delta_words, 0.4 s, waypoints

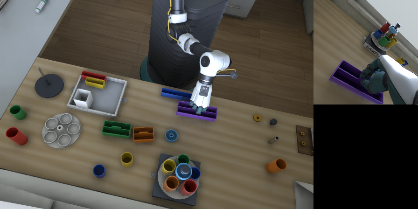R 266 889 458, 1 100 -1, -21 -1 -98, 0, tips 15 40 124, 23 52 126, 6 53 125, -10 40 62, -21 39 56. Base. Camera 1737, 7 88 47, 100 -8 0

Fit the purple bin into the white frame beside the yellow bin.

R left 55 up 29 away 72 ccw 13 tipright 1 open 1t502519492i498490496m499491495r500501496l500501497 B500500500
